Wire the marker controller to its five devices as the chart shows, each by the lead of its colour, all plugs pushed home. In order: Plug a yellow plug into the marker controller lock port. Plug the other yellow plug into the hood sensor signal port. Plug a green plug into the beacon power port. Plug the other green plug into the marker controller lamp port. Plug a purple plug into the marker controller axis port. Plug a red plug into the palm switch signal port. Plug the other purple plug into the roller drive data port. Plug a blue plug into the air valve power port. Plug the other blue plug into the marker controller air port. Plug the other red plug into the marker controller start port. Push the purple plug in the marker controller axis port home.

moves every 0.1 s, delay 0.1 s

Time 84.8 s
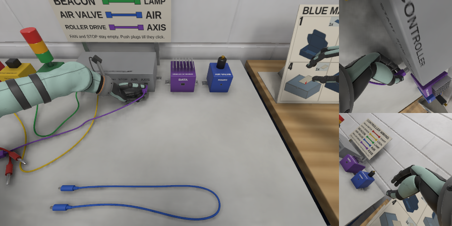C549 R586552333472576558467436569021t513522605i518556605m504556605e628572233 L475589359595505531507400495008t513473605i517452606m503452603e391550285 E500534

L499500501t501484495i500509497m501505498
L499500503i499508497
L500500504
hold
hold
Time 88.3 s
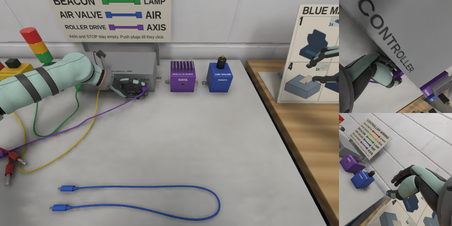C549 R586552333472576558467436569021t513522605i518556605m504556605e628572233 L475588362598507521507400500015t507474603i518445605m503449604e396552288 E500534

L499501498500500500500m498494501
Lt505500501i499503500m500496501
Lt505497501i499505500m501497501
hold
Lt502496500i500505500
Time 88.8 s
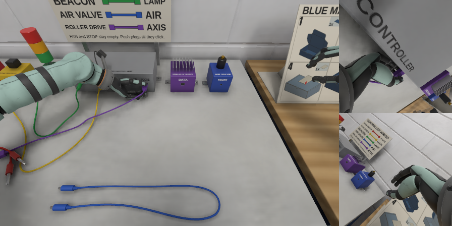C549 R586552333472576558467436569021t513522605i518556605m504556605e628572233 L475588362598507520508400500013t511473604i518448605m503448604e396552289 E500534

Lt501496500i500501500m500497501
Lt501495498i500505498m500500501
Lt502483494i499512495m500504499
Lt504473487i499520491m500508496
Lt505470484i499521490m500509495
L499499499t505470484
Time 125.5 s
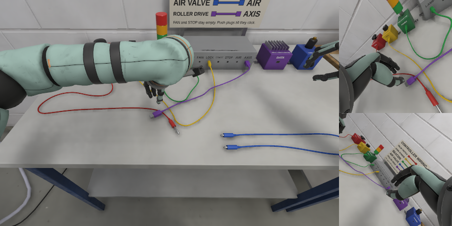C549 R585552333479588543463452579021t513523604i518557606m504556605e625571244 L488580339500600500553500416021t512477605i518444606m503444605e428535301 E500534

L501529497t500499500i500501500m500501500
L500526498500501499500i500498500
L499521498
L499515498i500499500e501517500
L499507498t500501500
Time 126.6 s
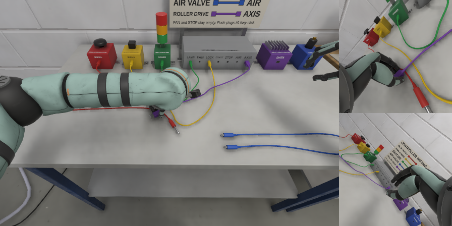C549 R586552333479588543463452579021t513523604i518557606m504556605e625571244 L488595339500600501553500415018t513476604i518445605m503446605e428546301 E500534

Lt501500500m500505500
Lt500499500i500501500m500501500
Lt500492498i500505499m500503499
Lt501485495i500508497m500504497
Lt501482494i500511496m500506497
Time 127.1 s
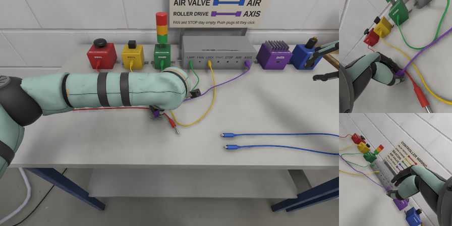C549 R586552333479588543463452579021t513523604i518557606m504556605e625571244 L488595339500600501553500415014t513475605i518446605m503449606e428546301 E500534

hold
hold
hold
L500499498
L500490498
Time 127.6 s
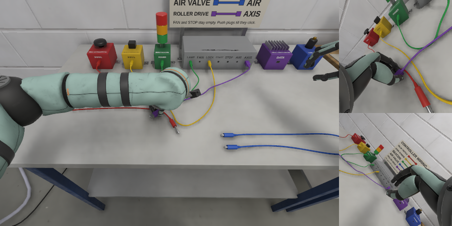C549 R586552333479588543463452579021t513523604i518557606m504556605e626571244 L488595339500600501553500415011t513471604i518447605m503449605e428546301 E500534

L499480498
L497472499500503500500
L493470499500507500500
L488471499500513500500
L484475499500516500500e476505494
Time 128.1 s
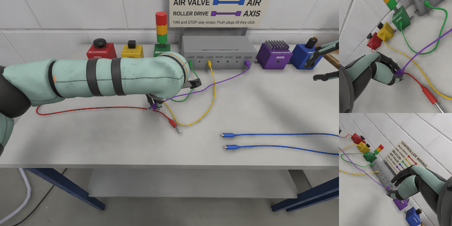C549 R585552333479588543463452579021t513523604i518557606m504556605e625571244 L487585339501600500548500412011t513471604i518447605m503449605e425540301 E500534

L488485499500511500500
L495494499500504500500
hold
hold
hold
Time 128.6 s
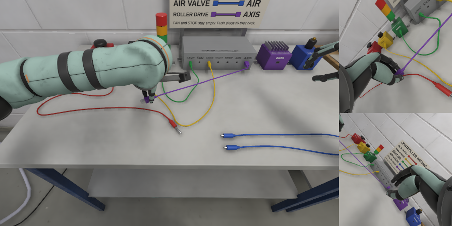C549 R586552333479588543463452579021t513523604i518557606m504556605e625571244 L483579339500600500533500406011t514471604i518447605m503449605e418541299 E500534

B501497500
B502491500
B503484500
B505477500
B506471500
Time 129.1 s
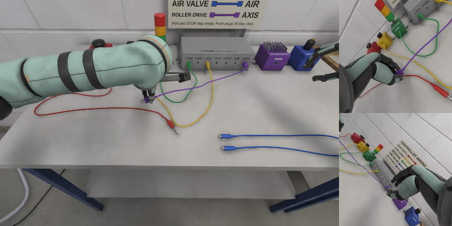C549 R586552333480588543462452579021t513523604i518557606m504556605e627571244 L483579339501600500534500406011t514471604i518447605m503449605e419541299 E500534

B508466500
B509460499
B510454499
B511450500
B512446500
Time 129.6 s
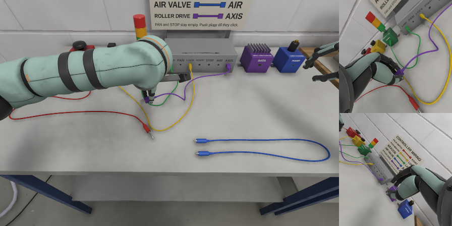C549 R586552333480588543463452579021t513523604i518557606m504556605e626571244 L483579339501600500534500406011t513471604i518447605m503449605e419541299 E500534

B513441500
B514438500
B514435499
B515433499
B515431500
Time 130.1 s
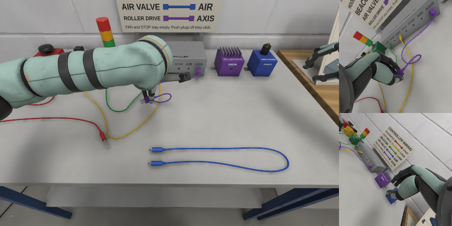C549 R586552333479588543463452579021t513523604i518557606m504556605e626571244 L483579339501600500534500406011t513471604i518447605m503449605e418541299 E500534

B515430500
B516429499
B516430499
B515431500
B515433500
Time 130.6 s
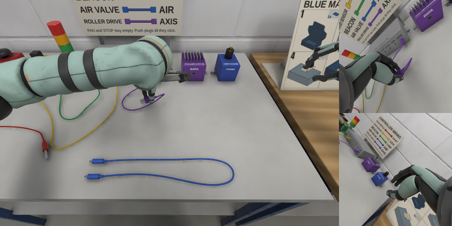C549 R586552333479588543463452579021t513523604i518557606m504556605e625571244 L483579339500600500534500406011t513471604i518447605m503449605e418541299 E500534

B515434500
B514437500
B513440499
B512444499
B511448500
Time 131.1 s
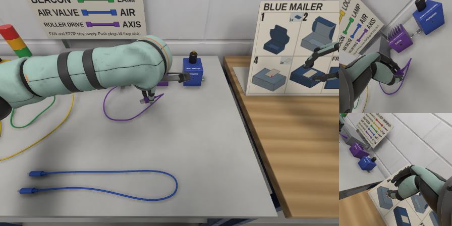C549 R585552333479588543463452579021t513523604i518557606m504556605e625571244 L483579339500600500534500406011t513471604i518447605m503449605e417541299 E500534

B510453500
B509458500
B508464500
B507469500
B506475500
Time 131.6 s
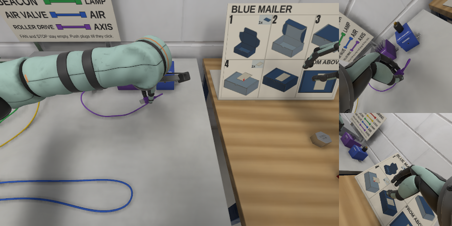C549 R585552333479588543463452579021t513523604i518557606m504556605e625571244 L483579339500600500534500406011t513471604i518447605m503449605e417541299 E500534

B504482500
B502488500
hold
hold
hold
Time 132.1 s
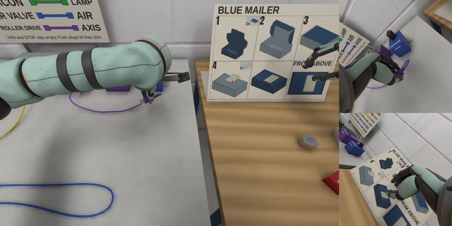C549 R585552333479588543463452579021t513523604i518557606m504556605e625571244 L482579339500600500534500406011t513471604i518447605m503449605e417541299 E500534

hold
hold
hold
hold
hold
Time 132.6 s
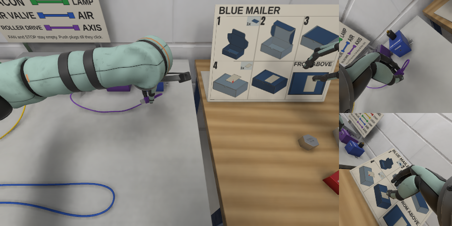C549 R586552333479588543463452579021t513523604i518557606m504556605e625571244 L483579339500600500534500406011t513471604i518447605m503449605e418541299 E500534

L492499501500512500500
L486499503500523500500
L483500503500527500500
L483500503500528500500
L484500503501528500500
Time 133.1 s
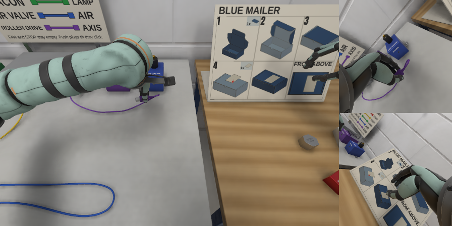C549 R586552333479588543463452579021t513523604i518557606m504556605e625571244 L479579340500600500507500400011t513471604i518447605m503449605e409548296 E500534

L484499503501527500500
L484499503500527500500
L483500504500528500500
L483500504500528500500
L484500504500528500500e492513491
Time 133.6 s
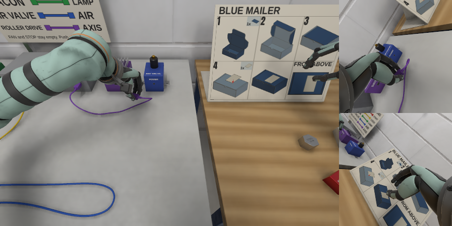C549 R586552333479588543463452579021t513523604i518557606m504556605e625571244 L470580343500600500456500410011t513471604i518447605m503449605e397557288 E500534

L484500503500528500500e496512494
L484500503500527500500
L484500504500527500500
L484499504501528500500
L484499504501528500500
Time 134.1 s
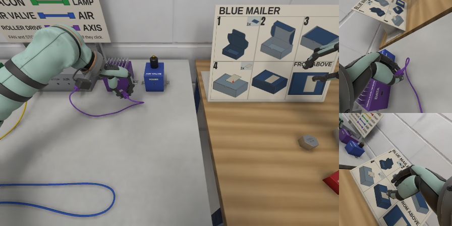C549 R586552333479588543463452579021t513523604i518557606m504556605e626571244 L462581345500600499417500445011t513471604i518447605m503449605e394562285 E500534

L484500504500527501500
L485503507500527501500
L486506511500526500500
L490510515500518500500
L495514519501509501500
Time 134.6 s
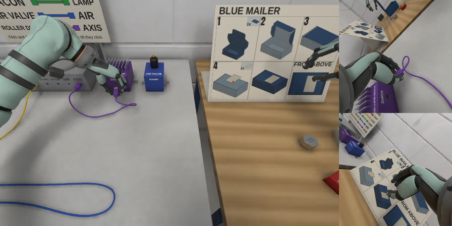C549 R586552333479588543463452579021t513523604i518557606m504556605e626571244 L454582350501600500400501493011t513471604i518448605m503449605e400561289 E500534

L498511518
L499505515
L499501508
L499499502
hold
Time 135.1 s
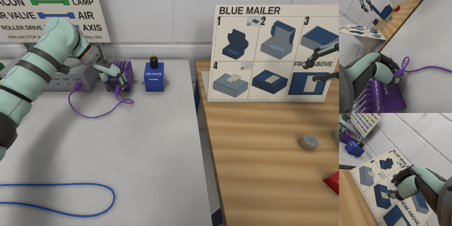C549 R586552333479588543463452579021t513523604i518557606m504556605e625571244 L452587358500600500400500502011t513471604i518448605m503449605e408560294 E500534

hold
L495498499501504500500
L490498500502507500500
L491499502501506500500
L495499503501504500500
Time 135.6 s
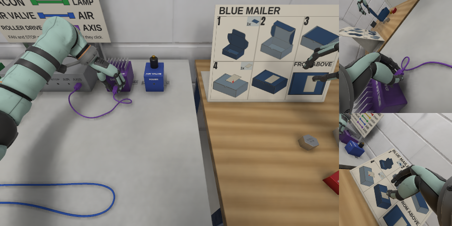C549 R586552333479588543463452579021t513523604i518557606m504556605e625571244 L450588359500600502400500508011t513471604i518448605m503449605e409559294 E500534

L498498502
hold
hold
L498499499
L498499500499500500500
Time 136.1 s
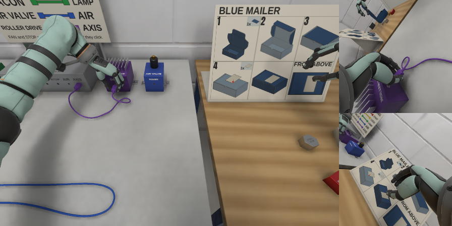C549 R586552333479588543463452579021t513523604i518557606m504556605e625571244 L449588360500600502401500511011t513471604i518448605m503449605e411558295 E500534

L499499500
L499499500
L499499500
L499499500
L499498502
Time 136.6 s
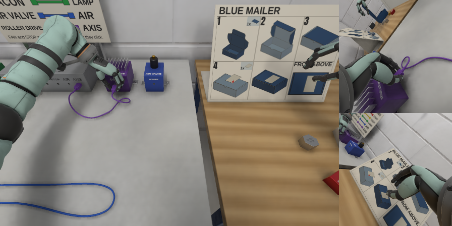C549 R586552333479588543463452579021t513523604i518557606m504556605e625571244 L449588361500600501401500511010t513471604i518448605m503449605e412557296 E500534

L499498503
L499499502
Li499507498m501508497
hold
hold
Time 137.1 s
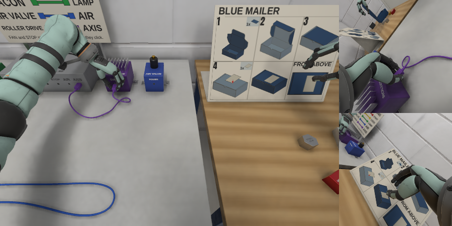C548 R586552333479588543463452579021t513523604i518557606m504556605e625571244 L449588363500600501401500511009t514471604i518449605m503448606e414556297 E500534

Lt500477490i499514495m500511496
L498499501t502471485i499519492m500513494
Lt502470484i499520491
L498499501m501514493
L499499502
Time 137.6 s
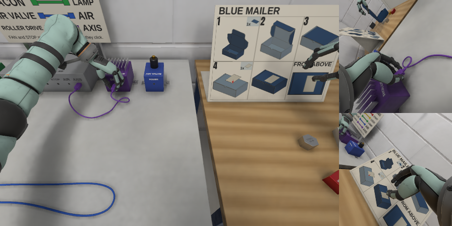C549 R586552333479588543463452579021t513523604i518557606m504556605e625571244 L448588363500600501401500511009t514472605i525451604m503449605e415555297 E500534

L499498503t502468483i491516493m501513494
L499499504
L499499506
L498500507t501470484i501520491
L497500507
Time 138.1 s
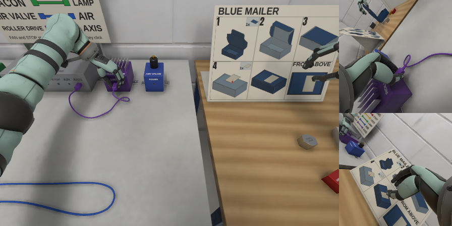C548 R586552334479588543463452579021t513523604i518557606m504556605e625571245 L448588366501600501401500511009t517469603i513448605m504448606e418553300 E500534

hold
hold
hold
hold
L497499501t499478490i502518493m499511496
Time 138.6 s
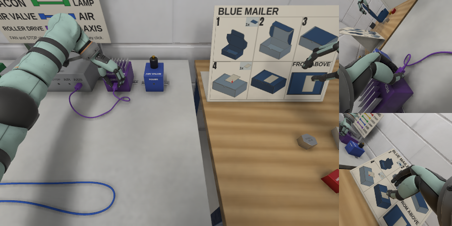C548 R586552334479588543463452579021t513523604i518557606m504556605e625571246 L448588367500600501401500512009t518469603i514447605m505448606e422551301 E500534

L498499500t499492498i501506499m500504499
L499499499t500501500i500499500m501500500
L499499498t500501500i500499500m501499500
Lt500501499i499498499m500498499
Lt500502500i499498500m500498500
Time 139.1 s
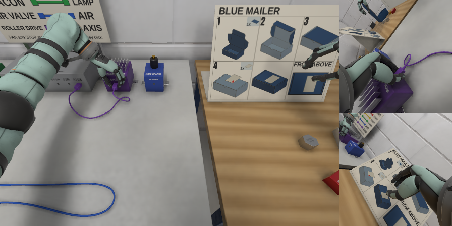C549 R586553334479588543463452579021t513523604i518557606m504556605e625571244 L449588366500600501401500511013t519471604i514445605m505446606e420552299 E500534

Lt500503500i499496500m500497500
L500498498i499498500m500497500
L500497498t498503500i501500500
L500487494t496503500m499500499
L499476488
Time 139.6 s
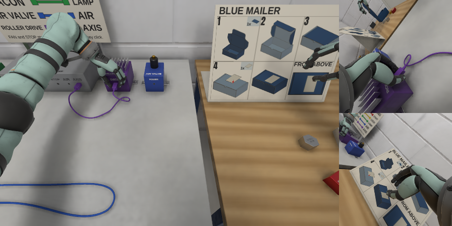C549 R586552333479588543463452579021t513523604i518557606m504556605e625571244 L449587365500600501401500511019t518475604i515444605m504443606e419553299 E500534

L497474475500498500500t497502501i501500500
L492478462500495500500t498501501i502500500
L481488457500488499500t498501500i502500500
L471496459499482499500i502500500
L466501461498478499500
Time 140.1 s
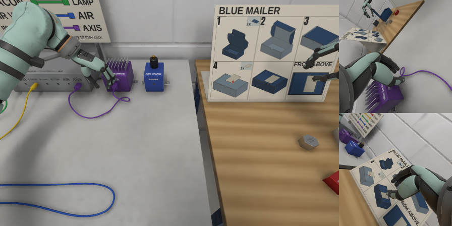C549 R586552333479588543463452579021t513523604i518557606m504556605e625571244 L443577349499600503400499497021t514477604i517444605m504443605e398557289 E500534

L464502461498476499500t499500500
L464503462499476499500
L464503462499476499500
L464502462499476499500e468489444
L464502462499476499500e473483441
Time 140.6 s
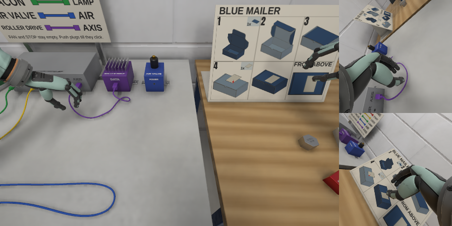C549 R586552333479588543463452579021t513523604i518557606m504556605e626571244 L424579329499600502411500454021t513477604i518444605m504443605e373558261 E500534

L464503462499476499500e479477439
L465503462499476499500e486482440
L466502462498476500500e492500446
L465502462498476500500
L464503463499476500500
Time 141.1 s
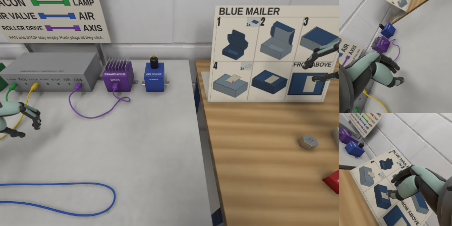C548 R586552334479588543463452579021t513523604i518557606m504556605e626571245 L405581309500600501441501419021t513477604i518444605m504443605e362551229 E500534

L462502463499475500500
L463502463499475501500
L464502462499475501500
L464502462499475500500
L466502465499477500500
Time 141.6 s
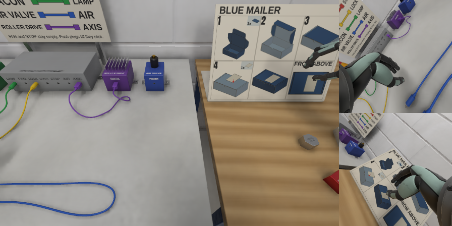C549 R586552333479588543463452579021t513523604i518557606m504556605e626571245 L385582290501600501483501401021t513477604i518444605m504443605e366563202 E500534

L478501478499486501500
L492500491499494501500
hold
hold
L499498499
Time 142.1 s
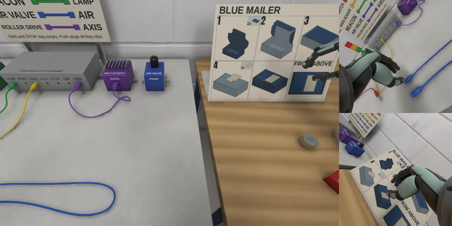C549 R586552334479588543463452579021t513523604i518557606m504556605e626571245 L378583282500600500501500400021t513477604i518444605m504443605e370565191 E500534

hold
L500508499t500498500i500501500
L501525500500501500500t501494499i500504499m500502500e506518500
L501531501t500499500i500501500m500501500e508523500
L500525500500500500500t500502500i500499500e508519499
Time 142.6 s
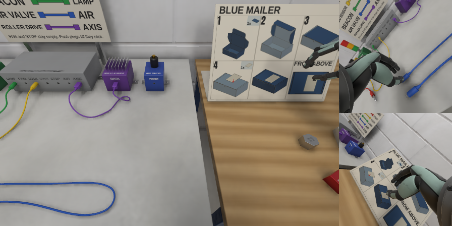C549 R586552334479588543463452579021t513523604i518557606m504556605e626571245 L378590282500600500500500400016t513474604i518446605m504444605e371569190 E500534

L500514499
L500505498
hold
hold
Lt500496500i500504500m500505500
hold
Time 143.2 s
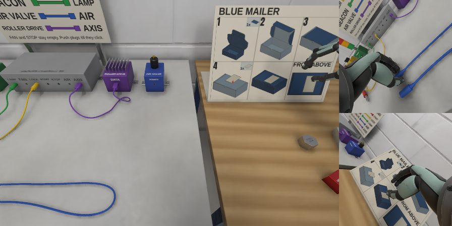C548 R586553334479588543463452579021t513523604i518557606m504556605e626572245 L378596283500600500500500400020t513477604i518444605m504444605e373575190 E500534

Li500504500m500505500
Lt500497500i500505500m500505500
Lt500497500m500505500
Lt500502500i500505500m500500499
Lt500498499i500501499m500501499
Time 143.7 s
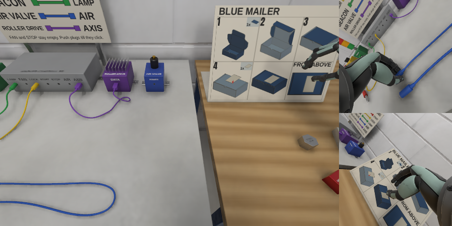C548 R586553334479588543463452579021t513523604i518557606m504556605e626572245 L378596283500600500500500400010t513473604i518450605m504451606e373575190 E500534

Lt500493498i500503498m500502499
Lt501487497i499505498m500504499
Lt501487497i499506498
Lt501489497m500504498
Li500507498m500505498
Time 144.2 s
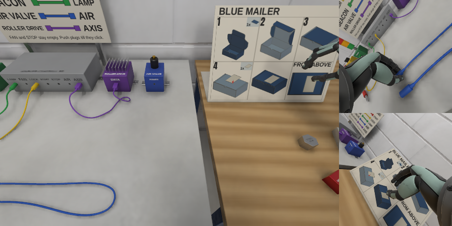C548 R586553334479588543463452579021t513523604i518557606m504556605e626572245 L378596283500600500500500400008t513472604i517451605m503451605e374575190 E500534

hold
hold
L500484500
L502470504500502500500
L509471518500510500500
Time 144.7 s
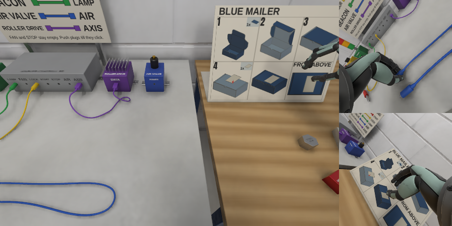C548 R586553334479588543463452579021t513523604i518557606m504556605e626572245 L378596283500600500501500400008t513472604i518451605m503451605e373573190 E500534

L516479534500518500500
L520486544500522500500e482483551
L522489548501524500500e486482555
L524490548501525499500e490478555
L527491546501524499500e495476555
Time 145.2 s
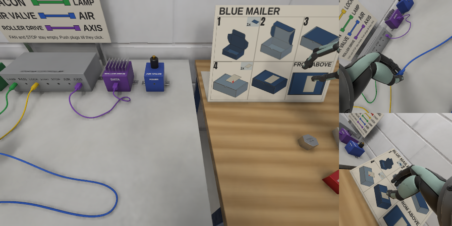C548 R586552334479588543463452579021t513523604i518557606m504556605e626571245 L387584301500600499468499405008t513472604i518451605m503451605e363561212 E500534

L531492543501523500500e500477554
L534493538502522500500e505485553
L539495530502520499500e508499548
L544496524502518499500e511510546
L547498519501517500500e514518544
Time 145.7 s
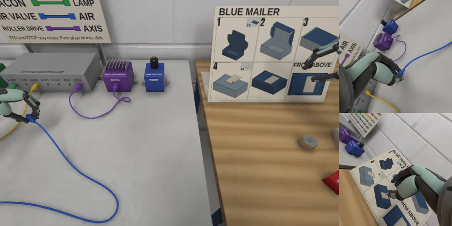C548 R586553334480588543463452579021t513523604i518557606m504556605e626572245 L404581324500600499432499427008t513472604i518451605m503451605e364551241 E500534

L549498515501516500500
L550499513501514499500
L550499512501514499500
L549499512501514499500
L549499512501514499500
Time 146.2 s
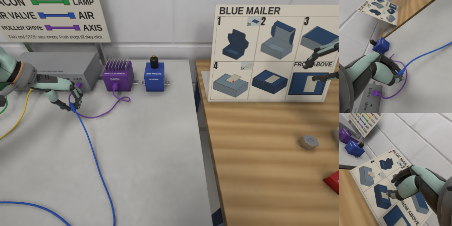C549 R586552333480588543463452579021t513523604i518557606m504556605e626571244 L430580332500600499414499449008t513472604i518451605m503451605e374558263 E500534

L549499512501514500500
L548499512501514500500
L548499512501514499500
L548499512501514499500
L548500512501514500500
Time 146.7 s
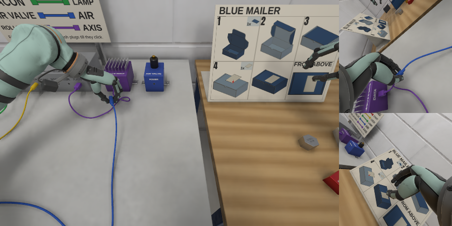C549 R586552333479588543463452579021t513523604i518557606m504556605e626571244 L457581339500600500403500474008t513472604i518451605m503451605e391562283 E500534

L547500512501513500500e547503527
L544501514500512500500
L538504516500511499500
L524510518501507499500
L510514521
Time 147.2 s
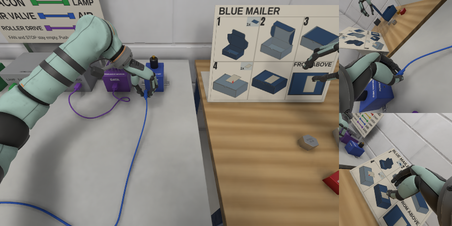C549 R586553333479588543463452579021t513523604i518557606m504556605e625571244 L481582348500600499400500498008t513472604i518451605m503451605e415561296 E500534

L501512520
L499507516501500500500t500489496m501505497
L498503509
hold
L499498499
